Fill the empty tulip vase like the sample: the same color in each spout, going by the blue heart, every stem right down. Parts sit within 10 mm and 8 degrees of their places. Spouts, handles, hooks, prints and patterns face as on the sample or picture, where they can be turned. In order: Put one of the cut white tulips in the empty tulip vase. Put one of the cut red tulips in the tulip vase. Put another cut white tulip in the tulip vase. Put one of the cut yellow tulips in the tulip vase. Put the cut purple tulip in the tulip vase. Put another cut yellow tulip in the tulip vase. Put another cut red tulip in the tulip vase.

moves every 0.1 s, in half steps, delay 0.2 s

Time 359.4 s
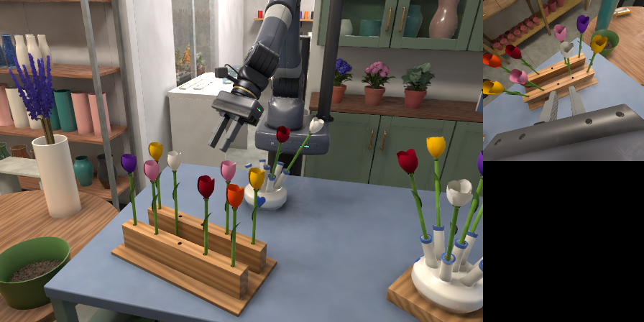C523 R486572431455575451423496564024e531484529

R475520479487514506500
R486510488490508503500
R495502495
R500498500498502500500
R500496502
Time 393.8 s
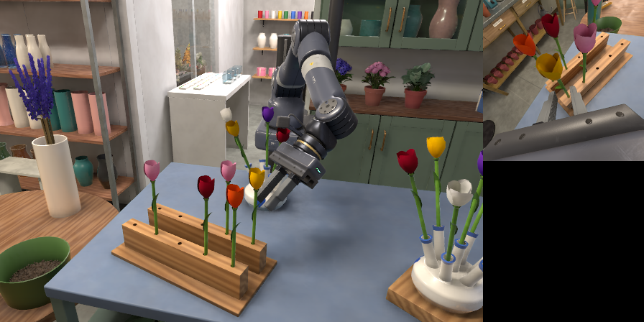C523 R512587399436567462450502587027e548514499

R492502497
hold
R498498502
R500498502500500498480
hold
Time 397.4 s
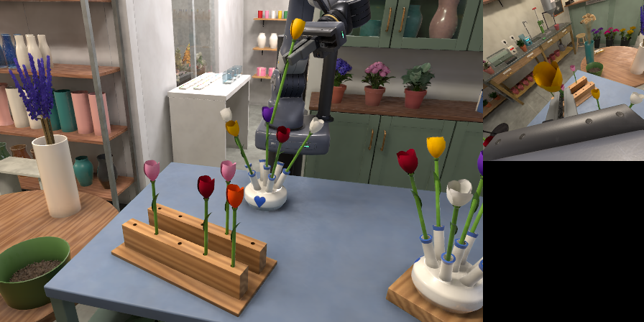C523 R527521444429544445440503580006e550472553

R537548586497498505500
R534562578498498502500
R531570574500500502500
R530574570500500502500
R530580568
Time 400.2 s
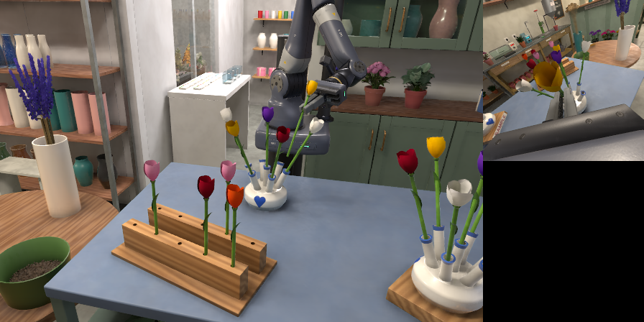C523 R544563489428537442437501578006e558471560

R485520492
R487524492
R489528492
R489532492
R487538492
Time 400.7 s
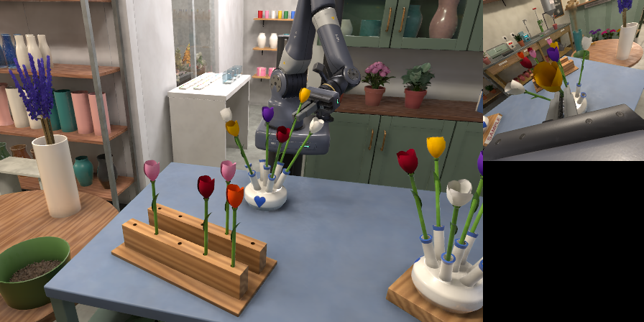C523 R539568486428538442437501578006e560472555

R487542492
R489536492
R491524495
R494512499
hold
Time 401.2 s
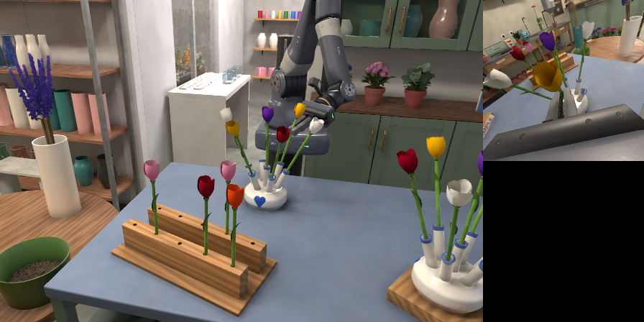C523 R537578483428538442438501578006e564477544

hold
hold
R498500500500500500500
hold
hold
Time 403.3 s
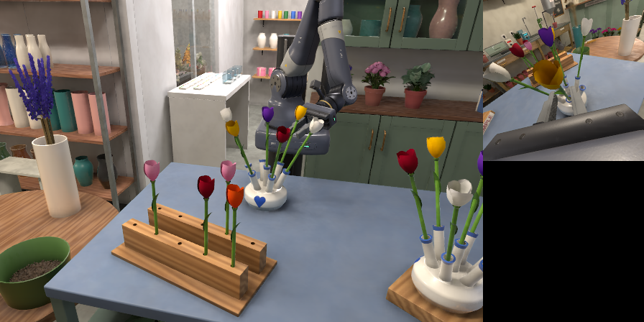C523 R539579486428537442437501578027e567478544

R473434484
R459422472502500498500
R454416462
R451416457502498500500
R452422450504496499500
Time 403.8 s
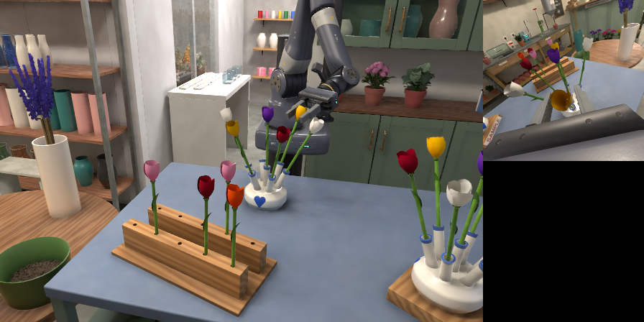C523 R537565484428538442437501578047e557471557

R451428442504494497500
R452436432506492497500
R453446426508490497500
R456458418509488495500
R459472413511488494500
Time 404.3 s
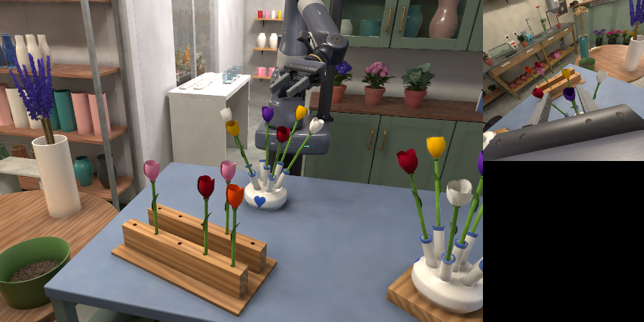C523 R525544469432542440434499575051e547468568

R458482407511486492500
R458494405513482492500
R456506409515482492500
R453514410515480490500
R449524412517478489500
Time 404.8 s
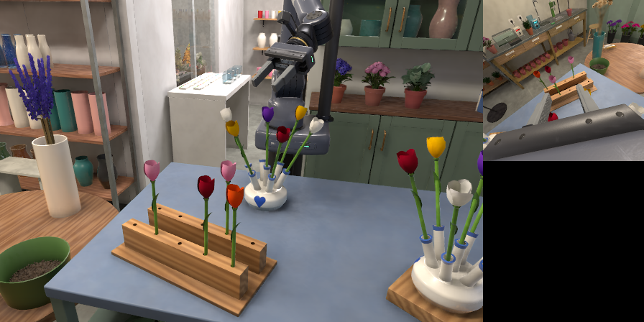C523 R513537445443552437425496566051e545470558

R446530419517478489500
R444538423519478489500
R443544427519476489500
R442550432519476489500
R443552440518476487500
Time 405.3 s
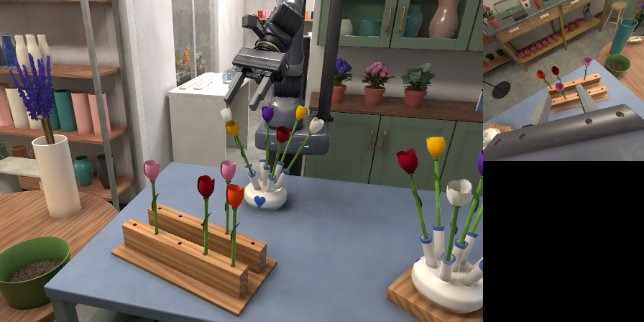C523 R499543421460567437413495550051e537478537

R446550447517478489500
R453542456513482492500
R467528470509486495500
R479518483505492495500
R491506493502496498500
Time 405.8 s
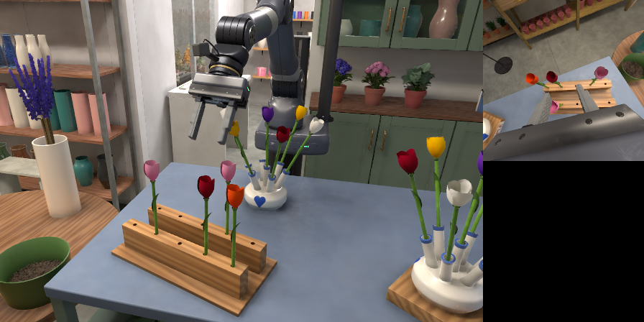C523 R484556404480580443405497530051e523496516

R498502498
hold
hold
hold
hold
hold
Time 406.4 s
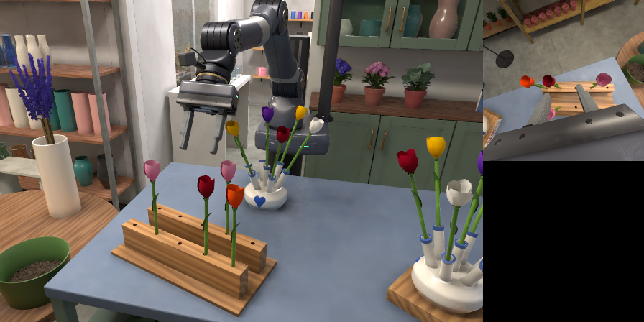C523 R481559401484581444403499526051e520501513

R500496502
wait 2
R502500502
R510504497
R520510487500502500500
R530520473498504500500
R533532465
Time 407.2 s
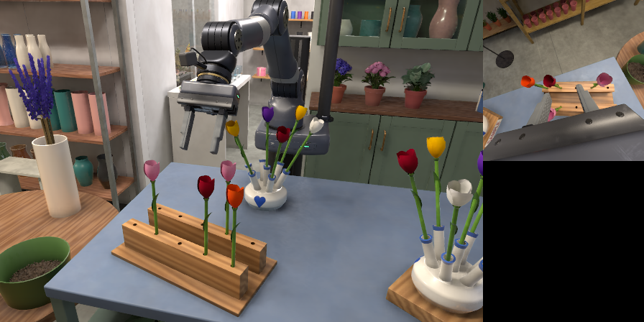C523 R482559401484581444403499526051e520501512

R519540463498502500500
R503542467
R492542471498500500500
R490540473
R491530481
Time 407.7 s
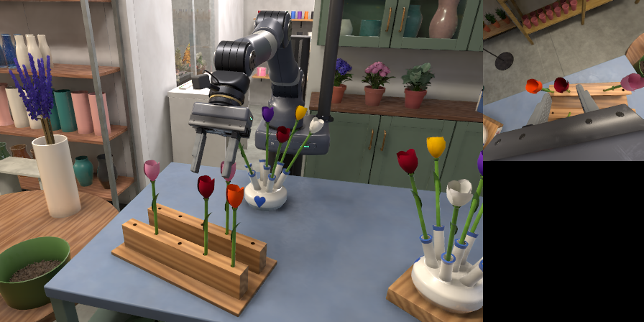C523 R487568392482581444404499528051e522510505

R496518488
R497508496
hold
R500496502
R500498502500500500482
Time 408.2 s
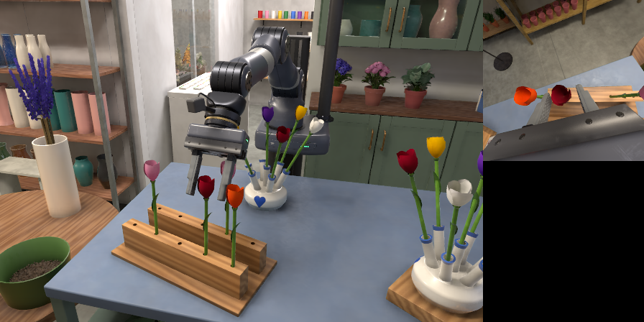C523 R486576387482581444404499528051e521519500

R500498502
hold
hold
hold
hold
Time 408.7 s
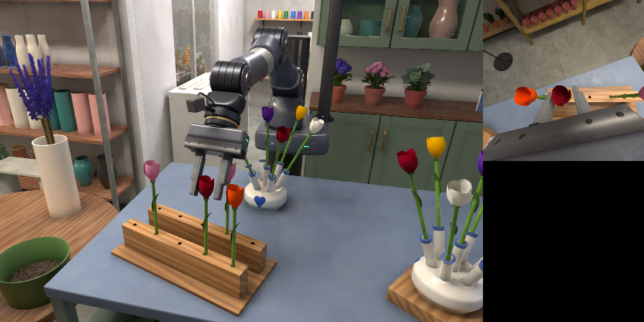C523 R486575387482581444404499528035e521519500

R500482502
R501462504
R501440506
R503426506
R503422506
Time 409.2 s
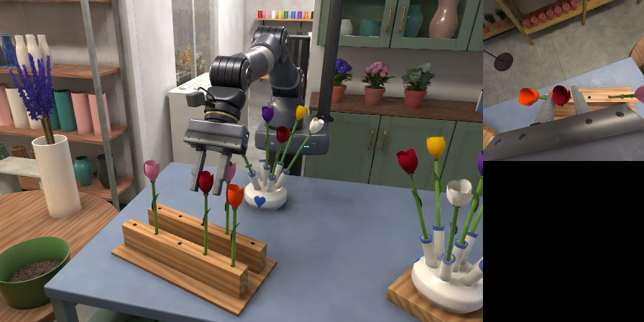C523 R486572387482581444404499528033e521519500

R501450504
hold
hold
hold
R500484512
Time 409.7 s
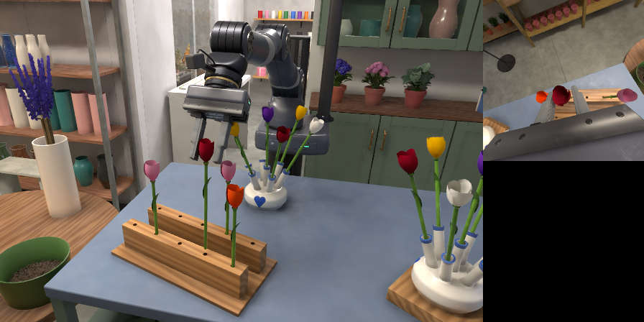C523 R486558387482581444404499528033e521518501

R501466522498498500500
R502442538494496501500
R502426552494496499500
R500420571492494499500
R500428581492492499500
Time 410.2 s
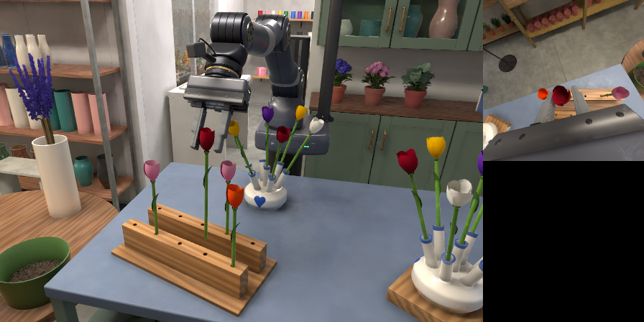C523 R486552391483580442404499527033e522509506

R501430589490492499500
R501434591492494497500
R503436592492494497500
R503436592492492499500
R508436594492492499500
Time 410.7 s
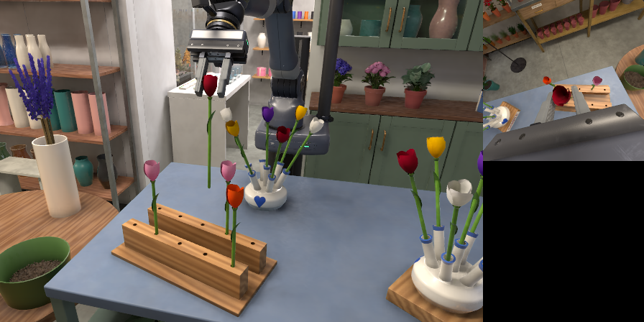C523 R486532413488574434402502521033e525485530

R512438593492492499500
R516440593494494499500
R521444592494496499500
R530452595494496499500
R536464596496496499500
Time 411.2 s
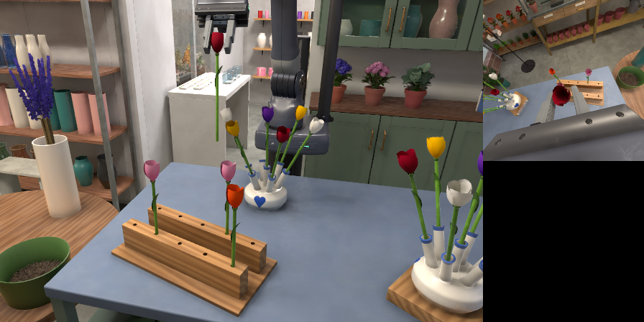C523 R489515438493569428401504514033e532472555

R542488597498496498500
R544514595498496498500
R542538591496496499500
R537554588496496499500
R532566582496496499500
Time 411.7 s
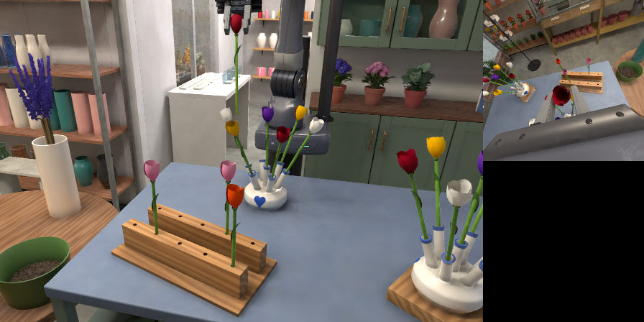C523 R499509464496565424401506510033e545468580

R528572579496494499500
R527578575494494499500
R525578571494496499500
R517558550
R507526521500498500500
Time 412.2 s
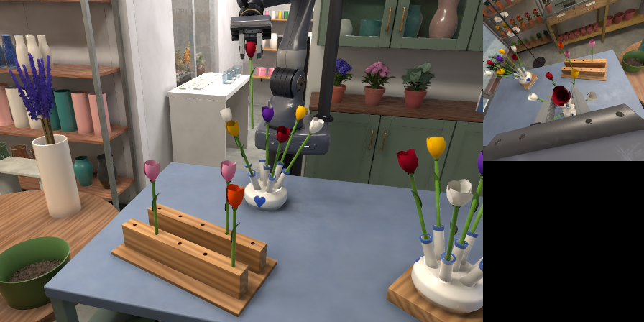C523 R508527487500560420400507506033e559471597

hold
hold
hold
hold
hold
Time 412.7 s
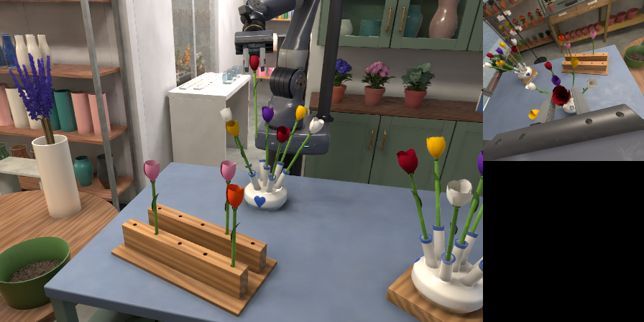C523 R510535493501559419400507504033e563472599

hold
R498502498
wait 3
R501506506500494502500
R502514512499488504500
R503526522497480507500
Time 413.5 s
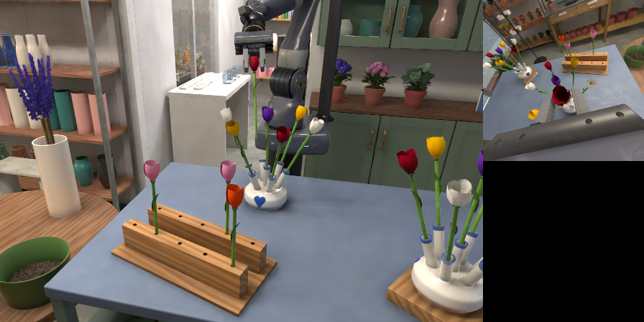C523 R510535493501559420400507504033e563472599

R506536529497472508500
R507540533496468511500
R507542535496468511500
R507538533495470509500
R506530525495474509500
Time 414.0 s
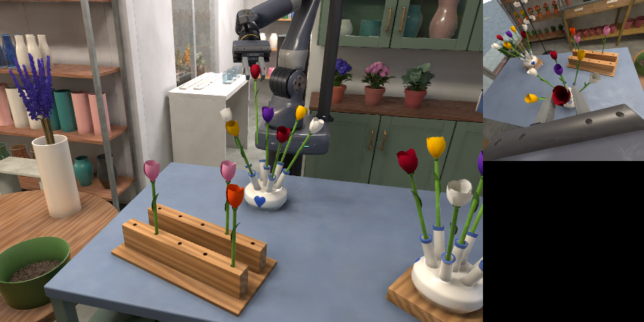C523 R511542499513558419401500484033e562471593

R505522518497482507500
R502514512499490504500
R501506506500494502500
hold
hold
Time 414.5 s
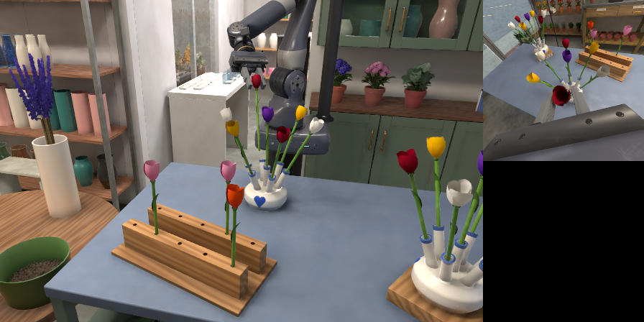C523 R513550506525556421407492465033e558469586

R501504492
R504508483
R507512477500500498500
R507514477498500498500
R505516481
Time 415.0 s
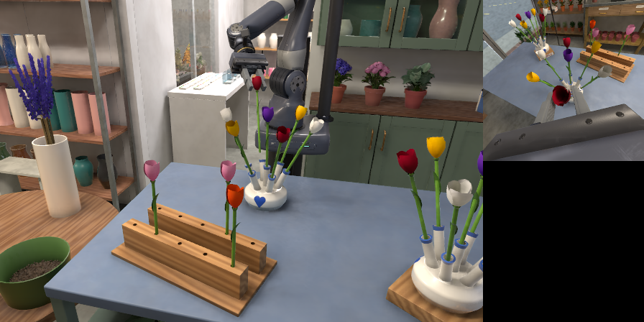C523 R513551504526557422407492463033e556469586

R504518485
R502520488
R501522490
R501528490
R502534488
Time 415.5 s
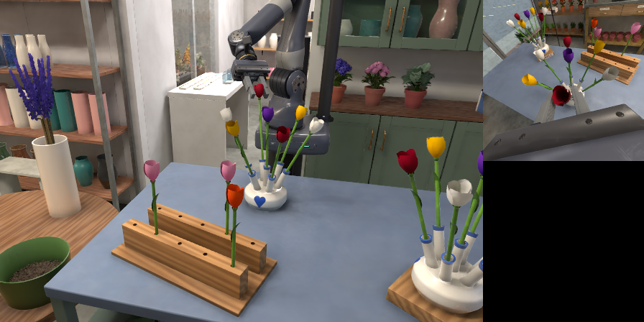C523 R515556499527556421407493463033e550468583

R502538486
R502538486
R502530488
R501520492
R499510496
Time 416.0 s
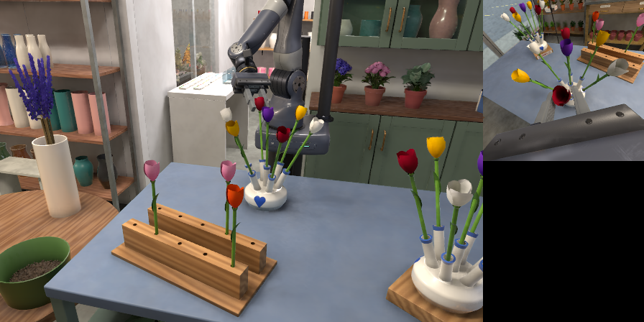C523 R515565496526556421407493463033e542468576

hold
hold
R500502500500500500515
hold
R500500500
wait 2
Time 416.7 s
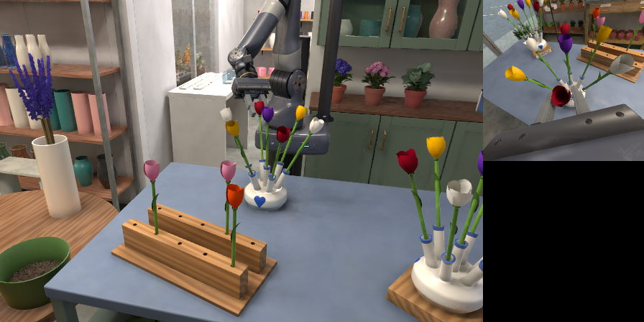C523 R515568494526556421407492464033e539468574

R500500500
hold
hold
R499496506
R494488517
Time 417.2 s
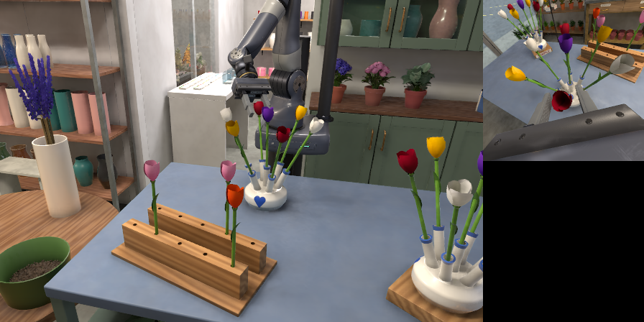C523 R516568494526556421407492464048e539468574

R488478530
R484468543
R479458550
R471450553
R464448546
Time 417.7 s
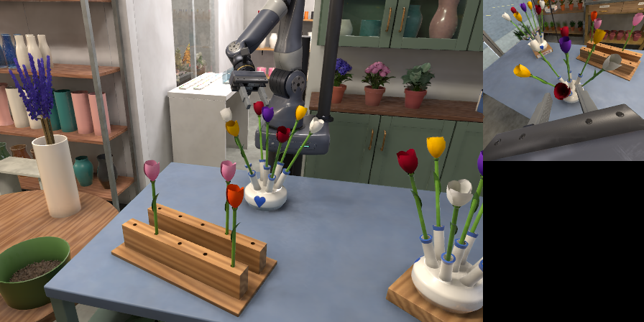C523 R513562502526556421407492464048e544468578

R460448534
R465456523
R476470514
R487484506
hold
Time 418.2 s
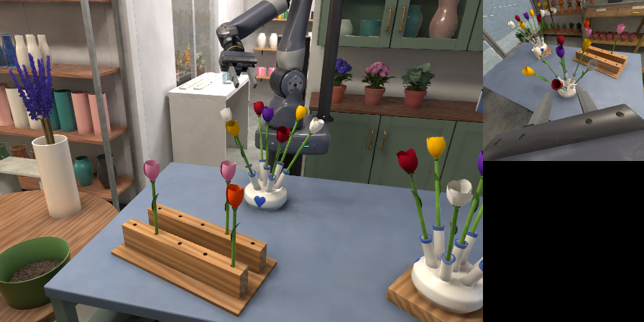C523 R504549512526556421407492464048e553468582

hold
hold
R500500500
hold
hold
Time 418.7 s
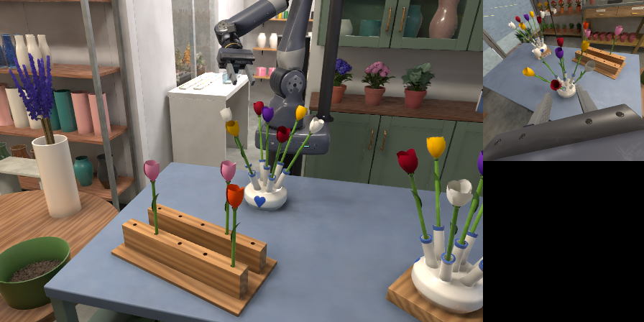C523 R503548512526556421407492463048e553468582

hold
hold
hold
hold
hold
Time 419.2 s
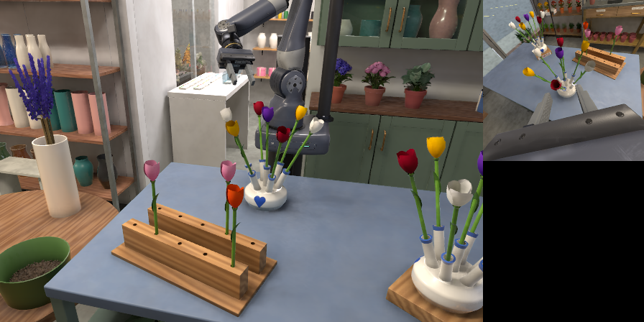C523 R503548512526556421407492463048e553468582

done
